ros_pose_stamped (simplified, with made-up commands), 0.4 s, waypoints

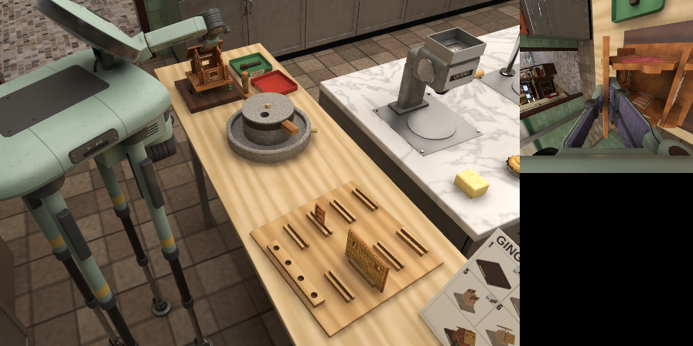R 733 325 206, 28 65 -71, -28 -65 -71, 6. Base. Camera -289 -984 1045, 51 52 -69, 68 -73 -5
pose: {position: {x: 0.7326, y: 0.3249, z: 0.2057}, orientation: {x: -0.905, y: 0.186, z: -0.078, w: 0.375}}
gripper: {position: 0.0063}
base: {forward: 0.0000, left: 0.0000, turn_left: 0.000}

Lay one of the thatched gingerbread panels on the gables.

pose: {position: {x: 0.7305, y: 0.3219, z: 0.2027}, orientation: {x: -0.905, y: 0.186, z: -0.078, w: 0.375}}
gripper: {position: 0.0002}
base: {forward: -0.0004, left: 0.0006, turn_left: 0.000}
